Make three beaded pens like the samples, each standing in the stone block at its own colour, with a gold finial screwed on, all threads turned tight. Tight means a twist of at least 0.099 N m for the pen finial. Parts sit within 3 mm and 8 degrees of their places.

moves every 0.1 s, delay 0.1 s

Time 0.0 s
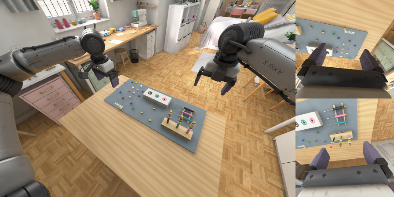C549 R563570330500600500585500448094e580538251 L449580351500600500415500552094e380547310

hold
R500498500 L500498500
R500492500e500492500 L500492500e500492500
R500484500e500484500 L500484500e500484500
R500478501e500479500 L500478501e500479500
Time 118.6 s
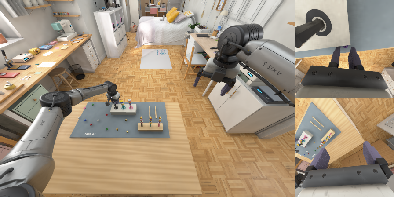C549 R564575328500600500585500447094e580543250 L430673388500600500406500533025e396595321

L500513500
L500508500
L500502501500499500500
hold
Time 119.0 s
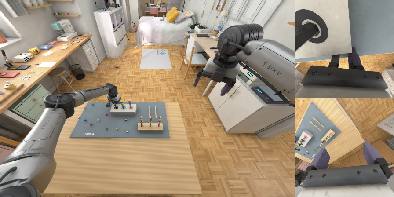C549 R564575328500600500585500447094e580543250 L430677388500600500405500533025e398597321

L500500500500500500487
hold
hold
hold
hold
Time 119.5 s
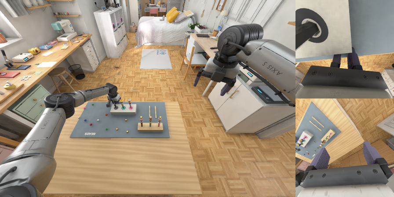C549 R564575328500600500585500447094e580543250 L430677388500600500405500533016e398597321

hold
hold
L500500500500500500496
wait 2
L500492500
L501483500
L502472499
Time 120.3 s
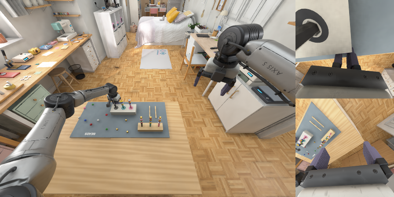C549 R564575328500600500585500447094e580543250 L430675388500600500406500533015e396595321

L504464497
L507458494e487478497
L510455492e488478497
L514455489e490481498
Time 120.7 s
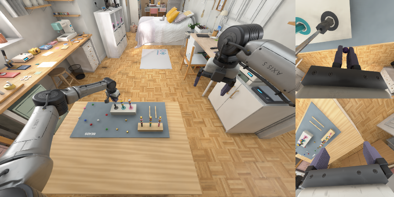C549 R564575328500600500585500447094e581543250 L432658386500600500405499533015e390586319

L518458486e491484496
L522461483
L526465481
L528473479
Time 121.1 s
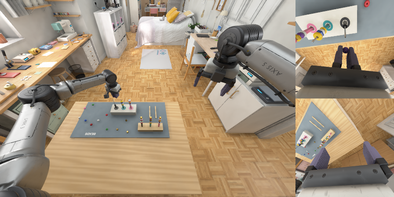C549 R562571327500600500585500448094e579539248 L438637378500600501405499532015e386577316

L526481479
L520492484
L513501491
L506505496
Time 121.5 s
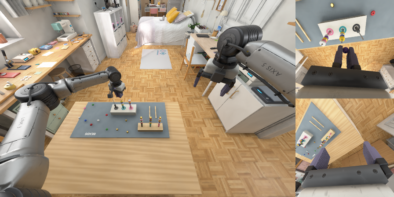C549 R562572327500600500585500448094e579539248 L448630370499600500405499532015e387576317

L502504499
L500502500
hold
hold
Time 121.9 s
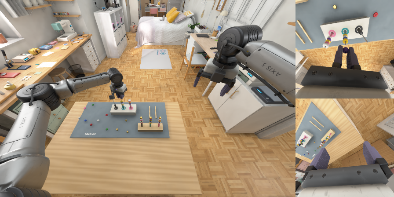C549 R562571327500600500585500448094e579539248 L449632369500600500405500532015e387576317

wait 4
L500504500
L500508500
L500511500
L500511500
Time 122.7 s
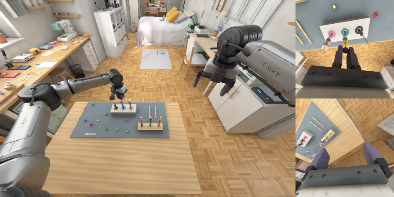C549 R562572327500600500585500448094e579539248 L449635369500600500405500532015e388578317

L500513500
L500515500500500500513e503501502
L500510500
hold
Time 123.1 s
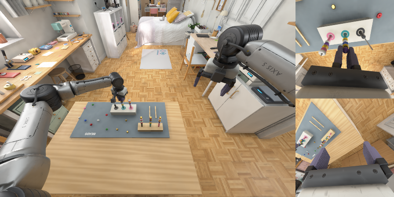C549 R564575328500600500585500447094e580543250 L451644371500600500405500533019e390582320

L500500500
hold
hold
hold
L499491500500501500500
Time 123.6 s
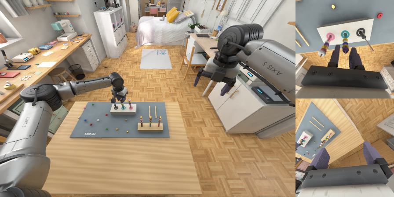C549 R564575328500600500585500447094e580543250 L451644371500600500405500533028e390582320

L497483499500502500500
L489477494500503500500
L480478488500504500500
L469489482500505500500
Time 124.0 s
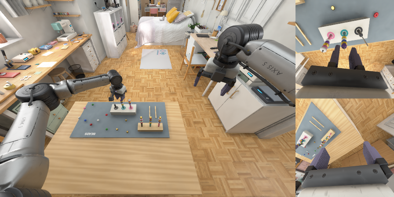C549 R564575328500600500585500447094e580543250 L448636370500600500407500536028e384579317

L461502478500506500500
L458513476499506500500
L458519476499506500500
L460524477500507500500
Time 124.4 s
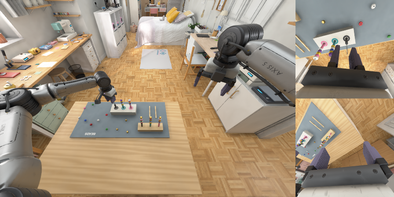C549 R564575328500600500585500447094e580543250 L432638360500600500410500544028e369579305

L461526478500507500500
L462528478500506500500
L463529479500506500500
L463530479500506500500
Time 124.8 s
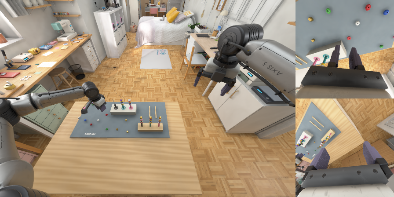C549 R564575328500600500585500447094e580543250 L415649350500600500415500553028e359579293

L464531480500506500500
L465533480500506500500
L468532482500505500500
L474528485500505500500
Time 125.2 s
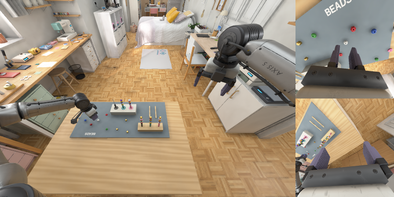C549 R564575328500600500585500447094e580543250 L399664341500600500420500560028e354577285

L481522490500504500500
L490512495
hold
hold
